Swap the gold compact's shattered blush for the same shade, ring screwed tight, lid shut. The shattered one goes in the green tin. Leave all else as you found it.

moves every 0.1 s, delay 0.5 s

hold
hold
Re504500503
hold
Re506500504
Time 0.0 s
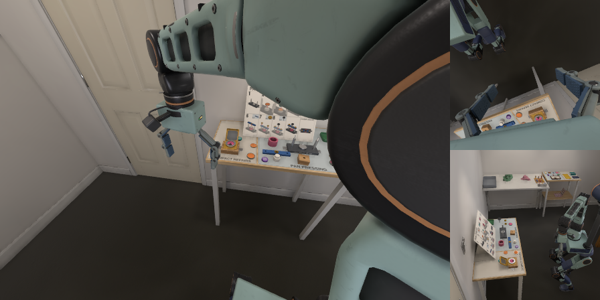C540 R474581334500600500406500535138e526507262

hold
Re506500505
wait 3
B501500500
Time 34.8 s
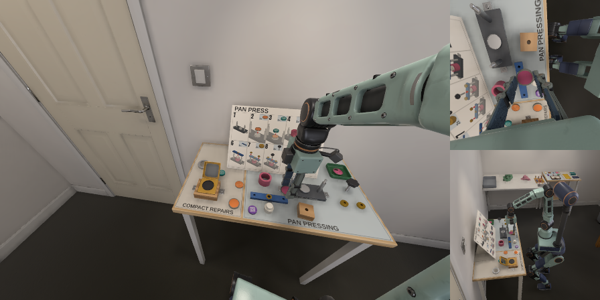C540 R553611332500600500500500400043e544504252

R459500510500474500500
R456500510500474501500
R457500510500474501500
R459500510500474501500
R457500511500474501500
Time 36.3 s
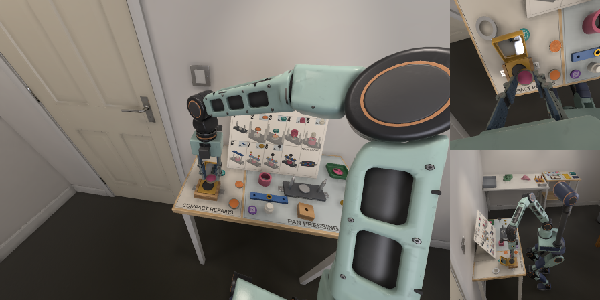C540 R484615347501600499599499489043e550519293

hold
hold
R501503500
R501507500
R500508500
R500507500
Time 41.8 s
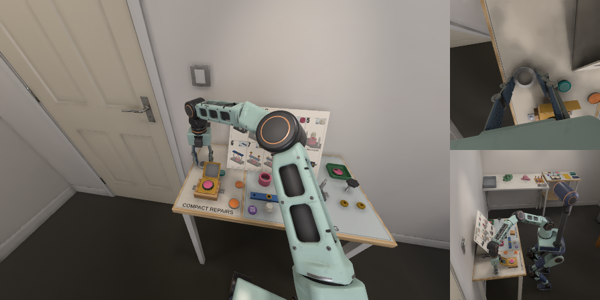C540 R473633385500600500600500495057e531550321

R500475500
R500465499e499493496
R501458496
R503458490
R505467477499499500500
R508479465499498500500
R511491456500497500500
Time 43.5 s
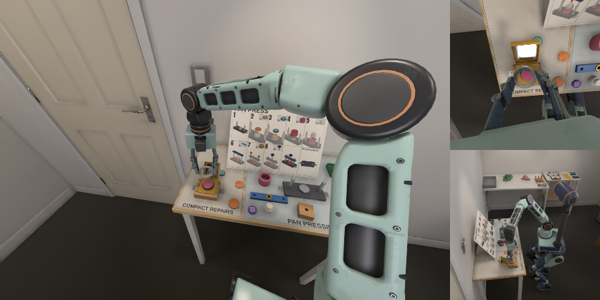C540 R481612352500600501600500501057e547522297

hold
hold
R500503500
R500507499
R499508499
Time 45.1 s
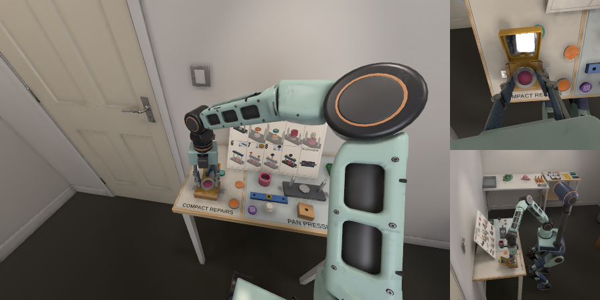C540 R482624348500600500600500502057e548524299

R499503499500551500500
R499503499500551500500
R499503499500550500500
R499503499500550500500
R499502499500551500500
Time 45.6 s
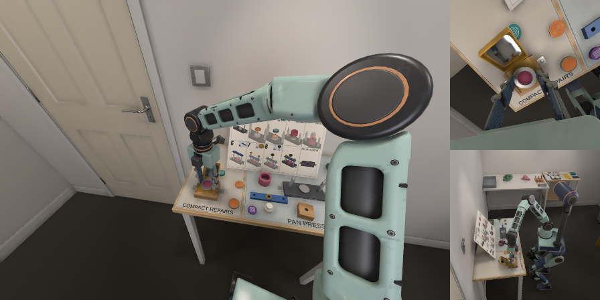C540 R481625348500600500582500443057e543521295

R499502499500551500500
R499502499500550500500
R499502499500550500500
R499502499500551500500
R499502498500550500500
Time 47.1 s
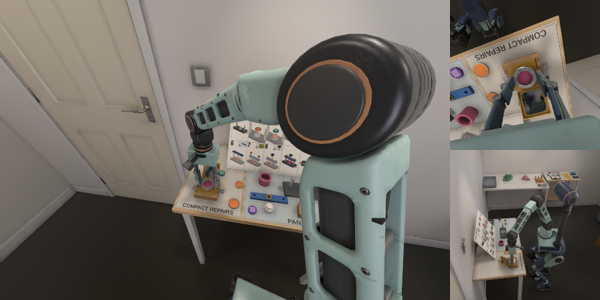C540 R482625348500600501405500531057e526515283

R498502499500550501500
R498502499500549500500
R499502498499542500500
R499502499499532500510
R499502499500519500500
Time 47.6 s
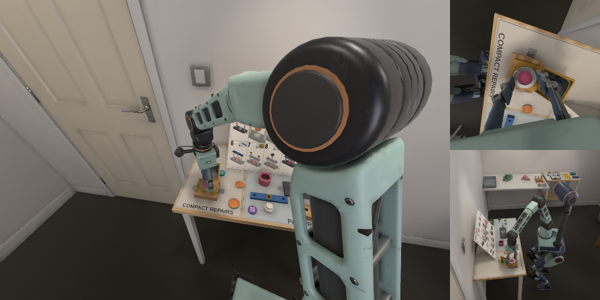C540 R482625348501600500480500598057e522514281

R499502499500507500500
hold
R500499500500496500500
R500500500500477500500
R500500500500458500500
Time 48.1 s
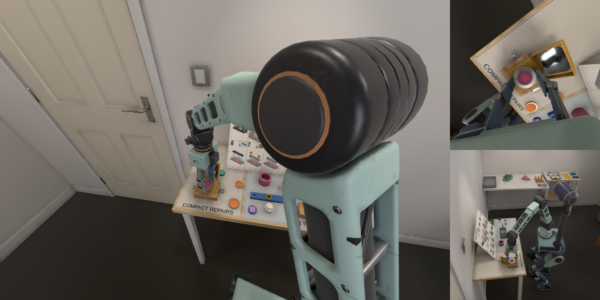C540 R482625348500600500549500587057e519514280

R500500500499449500500
R500500500500447500500
R500500500500447501500
R500499500500448500500
R500500500500447500500
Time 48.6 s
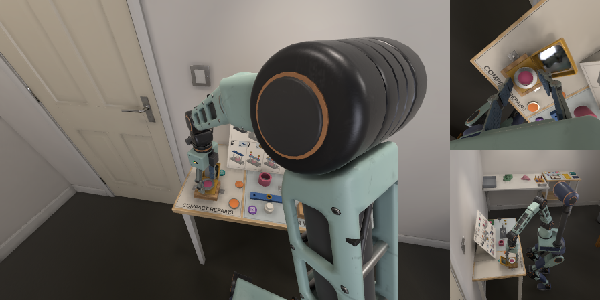C540 R481625348500600500541500591067e520514280

R500500500500446500500
R501500500500446500500
R500500500500448500500
R500500500500447500500
R500500500499447500500
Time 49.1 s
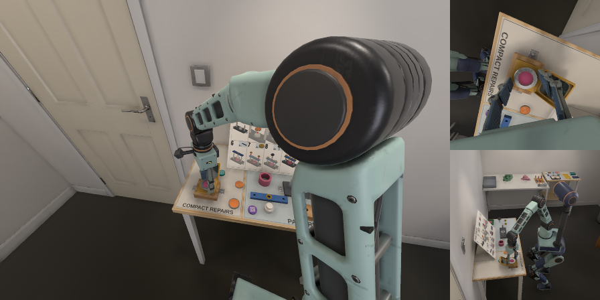C540 R481625348500600500447500585067e524515282

R501500500499447500500
R500500501500447500500
R500500500500448500500
R500500500500448500500e513503508
R500500500500447500500
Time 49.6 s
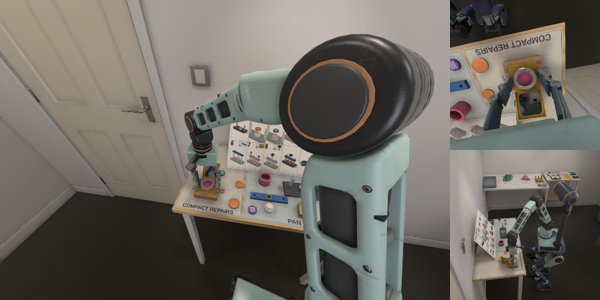C540 R481625348500600501400500499067e528515284

R501500500500447500500
R500500500500448500500
R500500500499448500500
R500501500499447500500
R500500500500449500500
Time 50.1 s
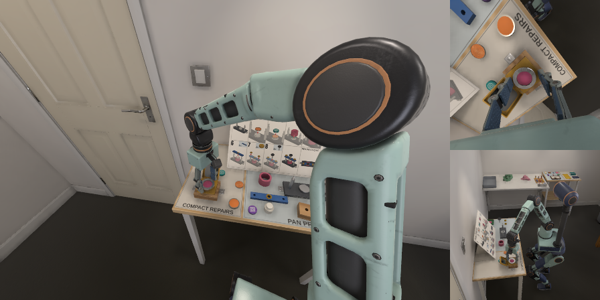C540 R481625348500600500448500415067e534516288

R500500500500456500500
R500500500500468500500
R500500500500483501500
R500500500500494500500
hold
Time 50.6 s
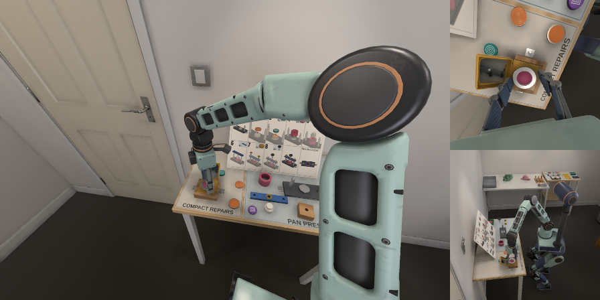C540 R482625348500600500544500410067e540519293

R500500500500501500479
hold
hold
hold
hold
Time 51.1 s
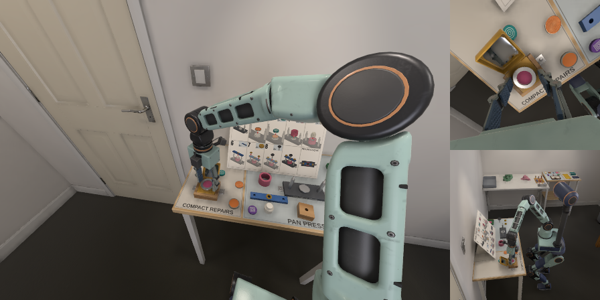C540 R481625348500600500582500443067e543521295

hold
hold
hold
R500501500500513500500
R500501500500528500500
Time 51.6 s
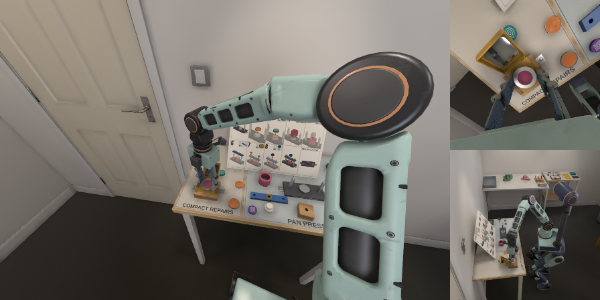C540 R482625348500600500582500443058e543521295

R500501500500540500500
R500501499500548500500
R500501499500550500500
R500501499500550500500
R500501499500552500500
R500501499500552500500
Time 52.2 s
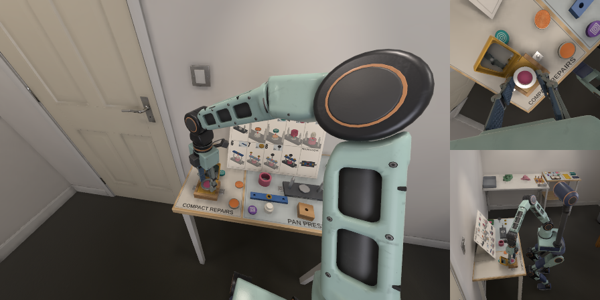C540 R482625348500600500562500422058e542520294

R500501499500551500500
R500501499499551499500
R500501498499551499500
R500501498500551500500
R499501498500552500500
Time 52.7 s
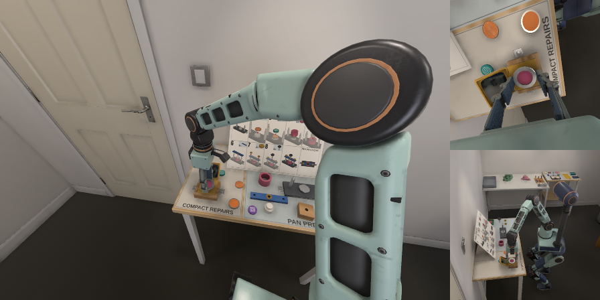C540 R481625348500600501471500404058e535517289

R499501498500552500500
R499501498499551500500
R499501498499551500500
R499500498499551500500
R498500498500552500500
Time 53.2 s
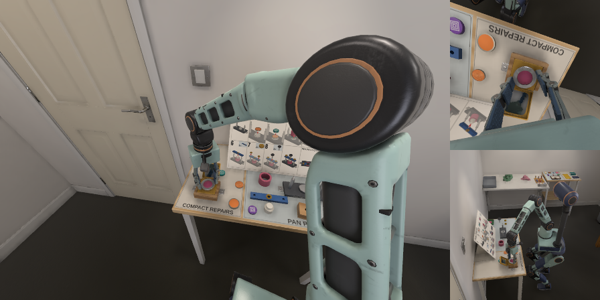C540 R482625348500600501404500471058e530515286

R498501498500551500500
R498501498500550500500
R498501498499546500500
R498500498499540500500
R498500498500533500500
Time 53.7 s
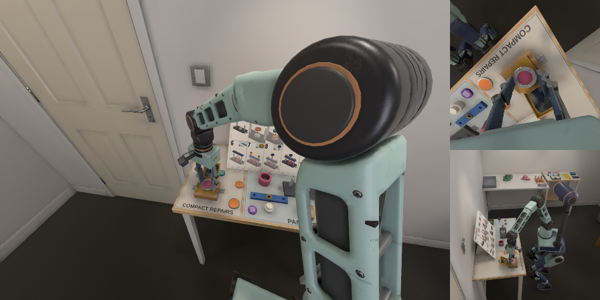C540 R482625348500600500423500563058e525515283

R498500498500526500500
R498501498499521500500
R498501498499517500500
R499501498499512500500
R500501498499508500500
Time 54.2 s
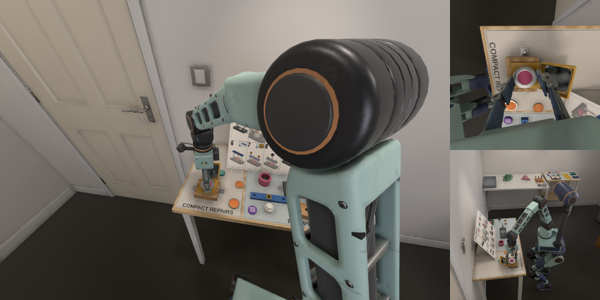C540 R482625348500600500496500600058e521514280

R500500498499506500500
R500500497500505500500
R500500497500505500500
R500501498499505500500
R499501498499508500500
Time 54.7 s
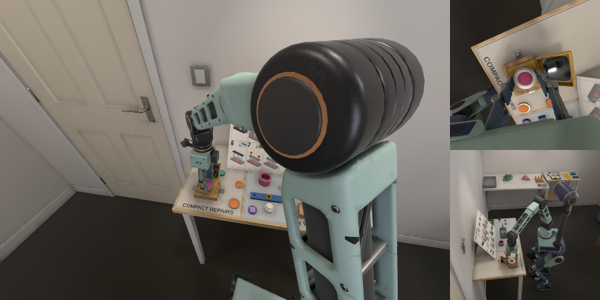C540 R482625348500600500527500596058e519514280

R499501498499512500500
R499500498499513500500
R500500497499514500500
R500500500500496500500
hold
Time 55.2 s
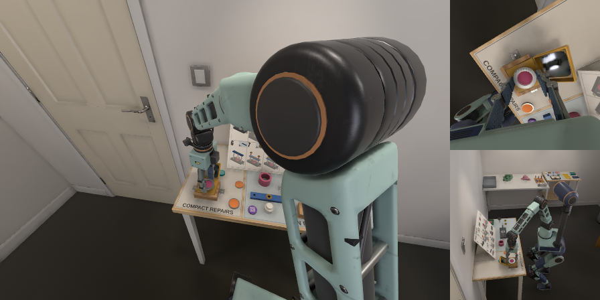C540 R482625348500600500537500593057e519514279

hold
hold
hold
R500500500500498500510
hold
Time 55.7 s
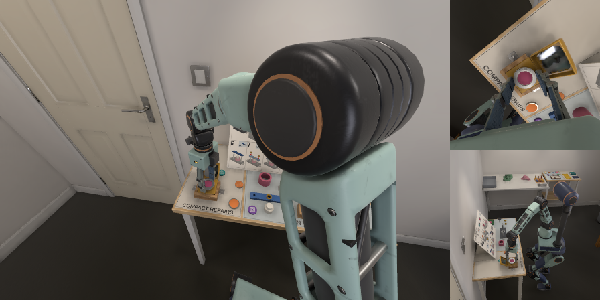C540 R482625349500600500545500589058e519515279

hold
R500500500
R500498500
R500493500
R501487502500498500500
R501483506500495500500
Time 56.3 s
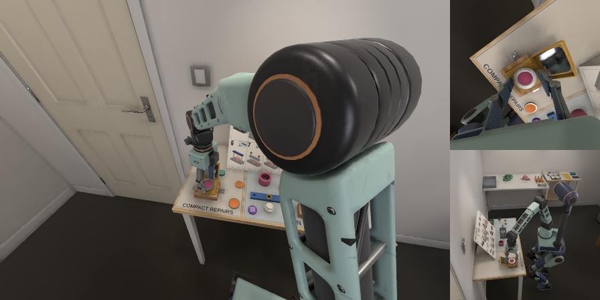C540 R482625349500600500543500590068e519515279

R502480511500489500500
R503479518500482500500
R504482523500482500500
R504489527500488500500
R504495529500493500500
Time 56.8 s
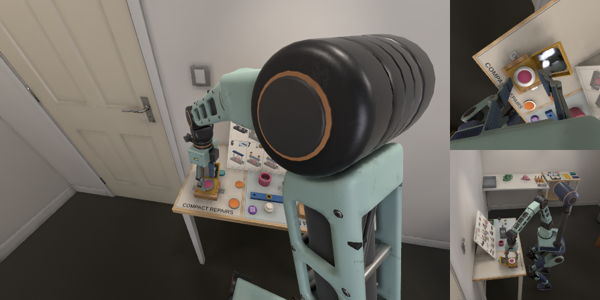C540 R482621349500600500541500591068e519514279

R504501528
R504509520
R502519510
R500522504
R500519501
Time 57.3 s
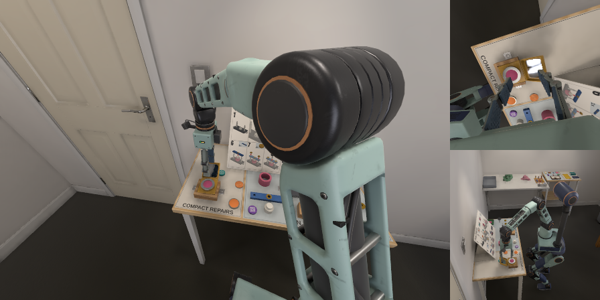C540 R484612361500600500516500599068e520516283

R500510500
R500504499
hold
R500500500
hold
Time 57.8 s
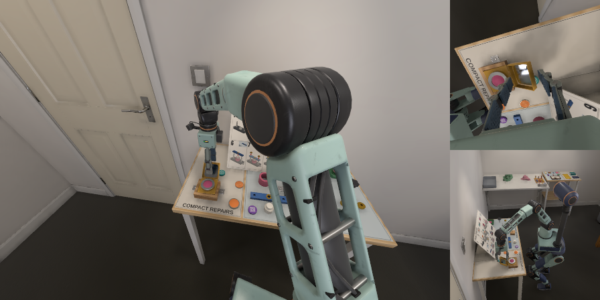C540 R485620368500600500515500599068e518522292

R500499498
R499496493
R498490487
R497483482
R496481477
R495484473
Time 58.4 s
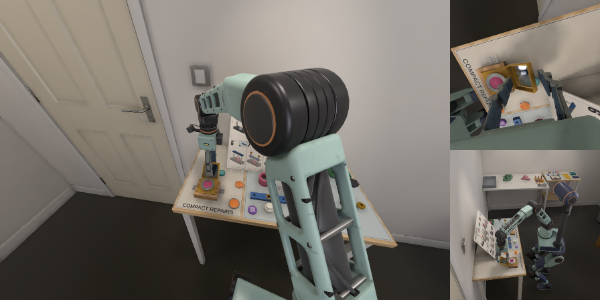C540 R485622368500600500515500599068e518522292

R495489470
R495493469
R495499470
R495505470
R495512472
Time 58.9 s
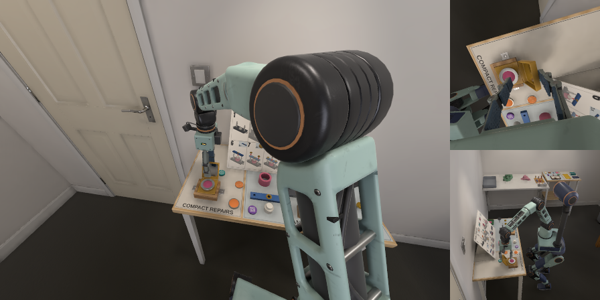C540 R484614359500600501515499599068e520517285

R496518476
R497520481
R498517488
R499514494
R499511496
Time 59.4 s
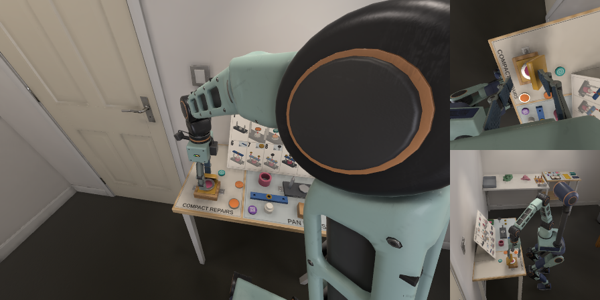C540 R481613343500600501515499599068e523511273

R499508497
R499510496
R499511496
hold
hold
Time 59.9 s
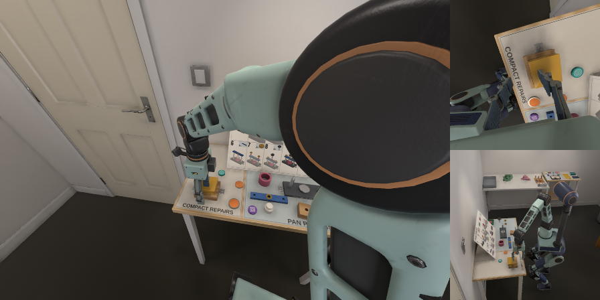C540 R479622335500600501515499599068e522510270

hold
R499503496
R499495496497499500540
R499482496497499500540
R500467497498500501540
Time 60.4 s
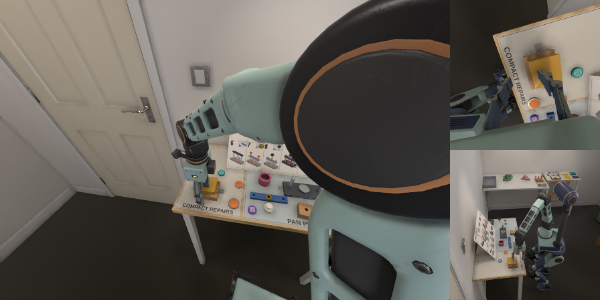C540 R479624335500600503515497599069e522510270

R500457494499500501540
R499455490499500500540
R500500500500500500534
hold
hold
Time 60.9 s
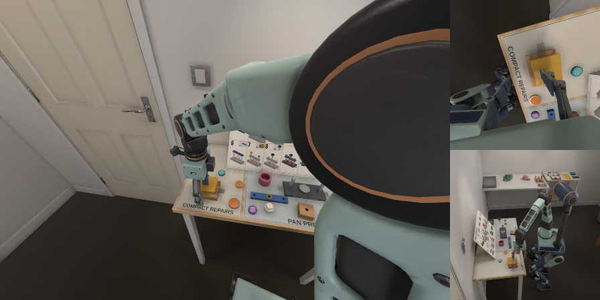C540 R479615333500600501515499599091e525508266

hold
hold
hold
hold
hold
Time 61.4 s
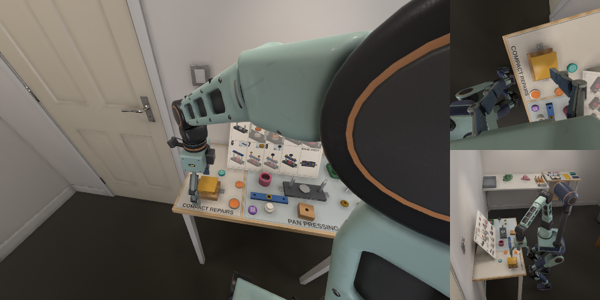C540 R479611332500600501515499599124e526508264

hold
hold
hold
hold
hold
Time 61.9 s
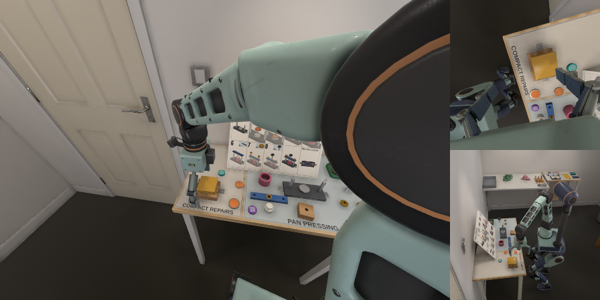C540 R479611332500600501515499599138e526508265

hold
hold
hold
hold
hold
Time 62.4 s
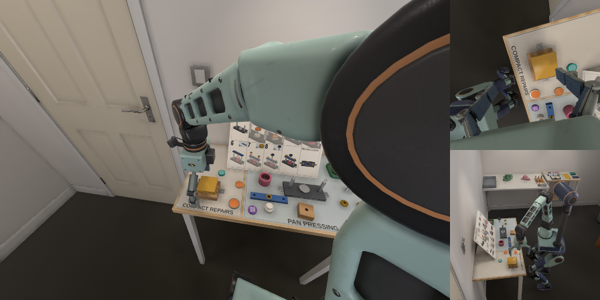C540 R479611332500600501515499599138e526508265

done
